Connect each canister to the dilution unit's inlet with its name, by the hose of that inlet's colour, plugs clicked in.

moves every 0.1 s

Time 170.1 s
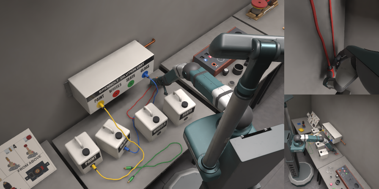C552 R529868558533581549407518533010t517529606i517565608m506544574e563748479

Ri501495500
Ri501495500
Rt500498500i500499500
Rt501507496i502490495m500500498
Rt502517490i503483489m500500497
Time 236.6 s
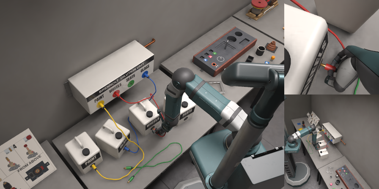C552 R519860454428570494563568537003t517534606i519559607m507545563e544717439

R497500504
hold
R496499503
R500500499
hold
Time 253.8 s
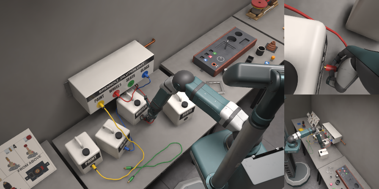C552 R498860480428570497565568533002t514535606i519559607m507545563e545724443

R489499511
hold
hold
hold
hold
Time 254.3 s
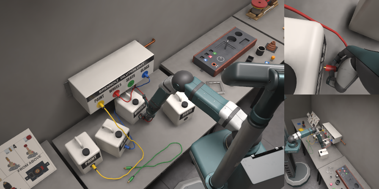C552 R498860480429570497565568533002t513535606i519559607m507545563e545725443

R499497501
R500495501
R500495500
R502496498
R504497495
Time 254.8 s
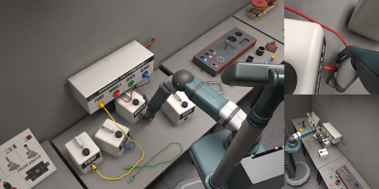C552 R499859479428570497565568533002t514535606i519559608m507545563e545724443

R506497494t506522485i505478485
R505497496
hold
hold
R504498497
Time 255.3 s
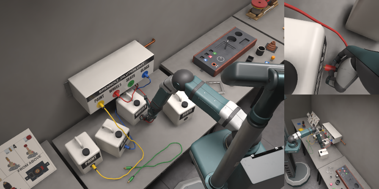C552 R500859477428570497565568533002t515535607i518559608m507545563e545722442

R508498493
R513498488
R516498484
R517498483
R518498483
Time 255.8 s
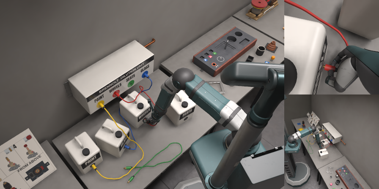C552 R506859471428570497565569533002t516534607i518559608m507545563e545720442

R518498483
R518499482500499500500
R518499482
R518498482
R518498482
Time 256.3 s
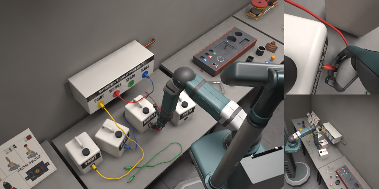C552 R514859462428569496564569534002t516534607i518559608m507545563e545717441

R518499482
R518499482
R518499483500499500500
R516499485
R513499487
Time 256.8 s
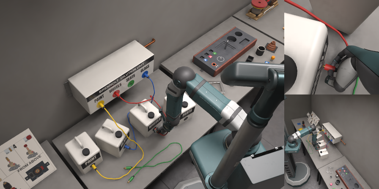C552 R522859454428569496564569535002t517534607i518559608m507545563e545716440

R509499492
hold
hold
hold
R503500499
R503501500
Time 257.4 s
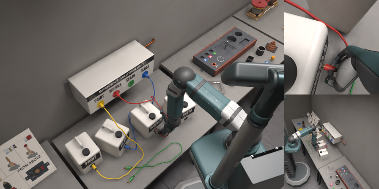C552 R523859452428569495564569535002t516534607i518559608m507545563e545716440

R504501499
R505500497
hold
hold
R503500498
hold
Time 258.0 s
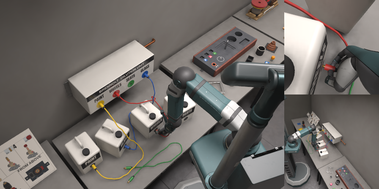C552 R524859452428569495564569535002t516534607i518559608m507545563e545716440

R503500498500500500500
R504501498502497501500
R504501498504494501500
R504500498503496501500
hold
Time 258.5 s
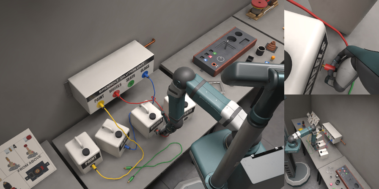C552 R524860452427568494561568541002t517534606i518559608m507545563e545717441

hold
R501500500500500500500
R501500500
R502500499
R503500499
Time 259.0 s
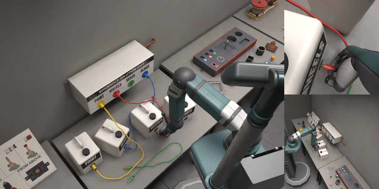C552 R525860451427569494561568541002t517534606i518559608m507545563e545717441

hold
R495499506
R467500535
R441500562500501500500
R454498548501501501500
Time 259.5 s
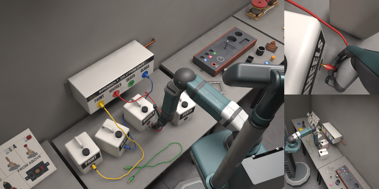C552 R510860467427568495561568540002t516535606i518559608m507545563e545719442

R488498513
R505498496
hold
hold
hold
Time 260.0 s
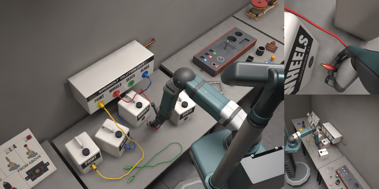C552 R510860467427568495561568541002t516535606i518559608m507545563e545719442

hold
R500500502500497499500
R498500505500494497500
R497500508500492496500
R496500509500491496500
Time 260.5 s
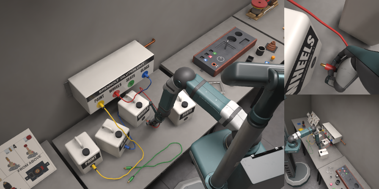C552 R510860469431572488560565547002t516535606i518559608m507545563e546719442

R495500508500493497500
R494500508500495498500
R496499506
hold
hold
R500500500
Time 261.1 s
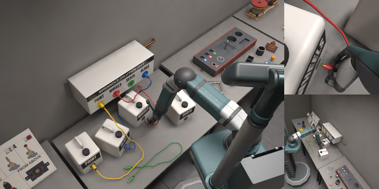C552 R508860471434573484558564550002t516535606i518559608m507545563e546720443

R499500500
R498500501500498500500
R497500502
R498500501500498500500
hold
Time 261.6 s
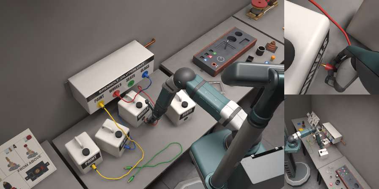C552 R507860472435574482557563552002t517535606i518559608m507545563e546720443

R500500500500500500500
hold
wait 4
R499500501
R497500502
R496500503
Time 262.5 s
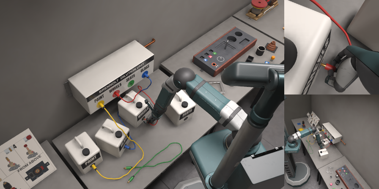C552 R506860472435574482558563552002t517535606i518559608m507545563e546721443

hold
hold
R499499501
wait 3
R499498502
R498498503
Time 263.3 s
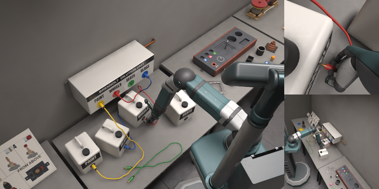C552 R506860473435574482558563552002t516535606i518559608m507545563e546721443

R496499504
R495499504
R495499504
R497499503
hold
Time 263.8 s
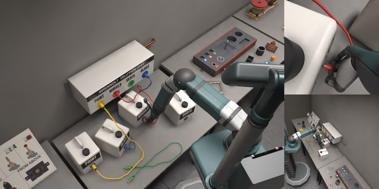C552 R505860474435574482558563552002t516535606i518559608m507545563e546721443

hold
hold
R498497501
R499495500
R502496499
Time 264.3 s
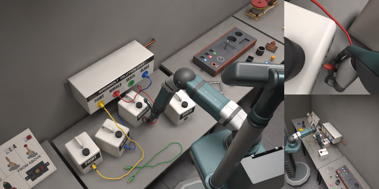C552 R505859473435574482558563552002t517535606i518559608m507545563e546721443

R505497496
R509497492
R514498489
R517498487
R519498485
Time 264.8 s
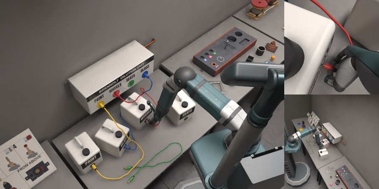C552 R509859469435574482557563552002t518535606i518559608m507545563e547718443

R520498484
R521498484500501500500
R521498484
R520498484
R520498484
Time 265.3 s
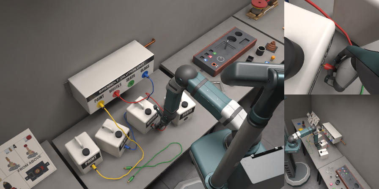C552 R519859461435574483558563552002t518535606i518559608m507545563e547716443

R519498484
R517498487
R514498490500501500500
R509498494
hold
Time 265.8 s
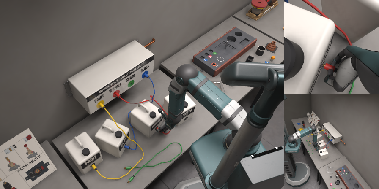C552 R525859455435574483558563551002t518535606i518559608m507545563e548715443

hold
hold
R502500500
R501502500
R503502499
R504501498
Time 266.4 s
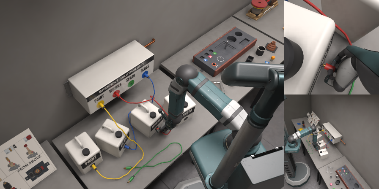C552 R526860455435574483558563551002t518534606i518559608m507545563e548716443

hold
R503500498
hold
hold
hold
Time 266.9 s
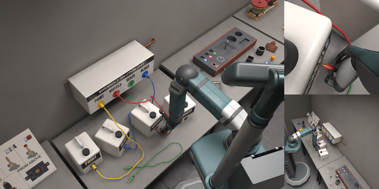C552 R526860455435574483558563551002t517534606i518559608m507545563e548716443

hold
hold
R496500504
R472501525500500500500
R449500545500499500500
R456498539501499501500
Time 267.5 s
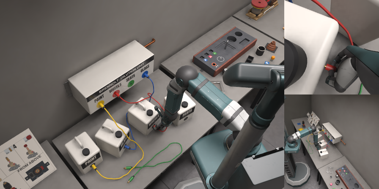C552 R517860463435574483558563551002t515535606i518559608m507545563e547718443

R481499516
hold
hold
R501500500
hold
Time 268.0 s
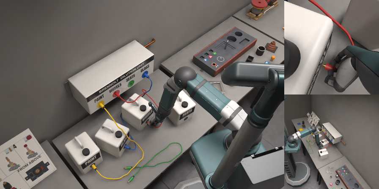C552 R512860467435574482558563552002t517534606i518559608m507545563e547719443

R500499502
R499499503
R497499504
R495499505
hold
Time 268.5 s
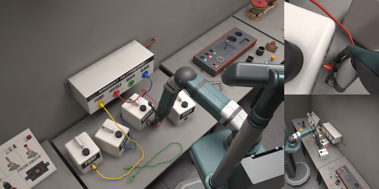C552 R511860468435574482558563552002t516535606i518559608m507545563e547719443

hold
hold
R498499502t504520488i504481488m500500501
R499499501t503509496i502492495m500499505
Rt502497500i500504499m500499509
R499500501501500501500t501492500i499508500m500501508
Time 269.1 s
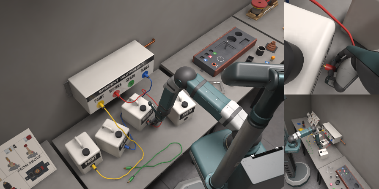C552 R511860468435574482558563552003t516534606i519560608m507543568e547719443

R500500500504500504500t501491501i498508500m500500506
R503501499507500507500
R504500498508501509500t500499500i499502500
R504500498508501509500i500499500m500500502
R502500499505501506500i500499500
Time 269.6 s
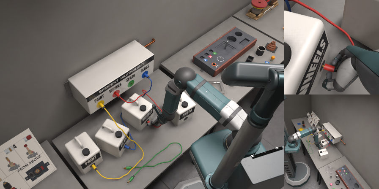C552 R512860468426567491551563559014t517526606i517568608m507543574e547721444

Rm499500501
hold
R500500500500500500500
Rt501504500i501495500
hold
Rt500504500i500495500m501500500
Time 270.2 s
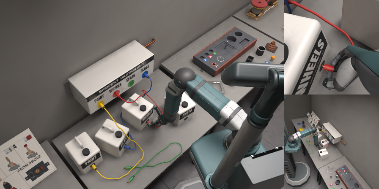C552 R512860468425566493550563559009t518529606i518564608m506543575e547721444

Ri500495500
Rt500502500i501495500
Rt500502500i500500499
Rt500503500i500501500
R500500500t500499500i500498500
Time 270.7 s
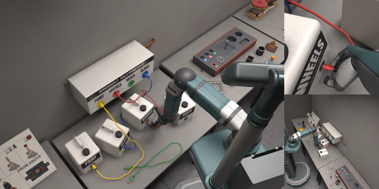C552 R512860468425566493550563559005t518533607i518562608m507543574e547721444

Rt501507496i502490496m500500498
Rt502515491i503483490m500500497
Rt502519489i504481487m500500497
Ri503480487m500500497
Rt502517490i502481488m500500497
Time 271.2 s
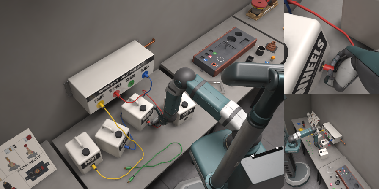C552 R512860468425566493550563559003t517534606i519560608m507543571e547721444

Rt502513493i503485492m500500497
Rt502512493m500500497
Rt502515492i503484491m500500497
R500500500t502517490i504482489m500500497
R500499500t502520489i504480487m500500497
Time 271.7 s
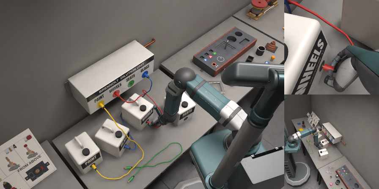C552 R512860468425566493550563559003t518533606i519559609m507543566e547721444

R499497500t502518490i503482488
R499496500t502514493i503485491m500501498
R501496499t501513493m500501498
R504497497t501515491i503483490
R508499493t501518489i504481488m500501499
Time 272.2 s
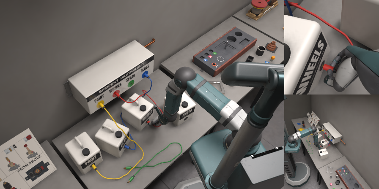C552 R512859468425566493550563559003t519534607i518559609m507544563e547720444

R513499489t501520488i504479486
R517498485t502522486i504477484
R519500484t503523485i505477483
R520501484500501500500
R520501484
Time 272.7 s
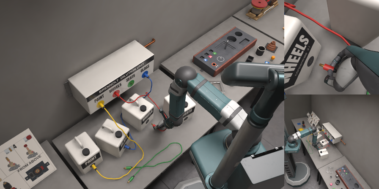C552 R520858462425566493550563560003t518534607i518559609m507545562e548719444

R520500484500501500500
R520500483
R519500484500501500500
R519500485
R517500487500502500500
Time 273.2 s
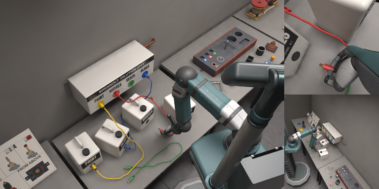C552 R531858452425566494551563559003t518534607i518559609m507545562e548720445

R513500489
R508500493
hold
hold
hold
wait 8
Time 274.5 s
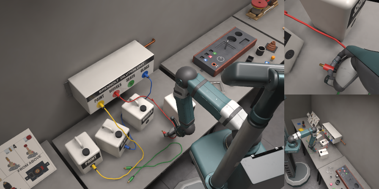C552 R535858449425566495551563558003t518534607i518559609m507545562e548721445

hold
hold
hold
hold
hold
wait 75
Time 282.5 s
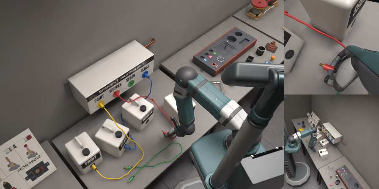C552 R535858449425566495551563558003t518534607i518559609m507545562e548721445

hold
R485501513499499499500
R469501526499498498500
R463501531499497498500
R464501531499498498500
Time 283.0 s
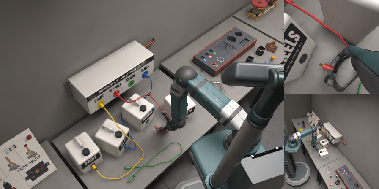C552 R522859459427567492551563559003t518534607i518559609m507545562e548719444

R470500525499499499500
R479499518
R489500510t502522486i505478484
R497500504500500500500t502518489i504481487
Rt501514492i503485491m500501499
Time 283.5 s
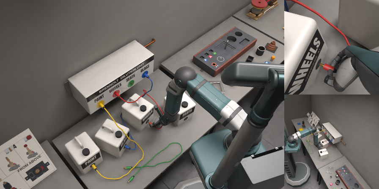C552 R514859466427568490551563559003t518534607i518559609m507545562e547719444

Rt501511494i503487493
Ri502487492
Rm500499501
hold
hold
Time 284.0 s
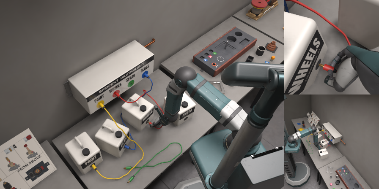C552 R515859466427568491551563559003t517534607i519559609m507545562e547719444

hold
hold
hold
hold
hold
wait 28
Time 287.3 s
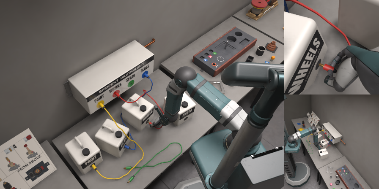C552 R515859466427568491551563559003t517534607i519559609m507545562e547719444

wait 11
R499501500
R498502501
hold
hold
hold
R500500500
hold
hold
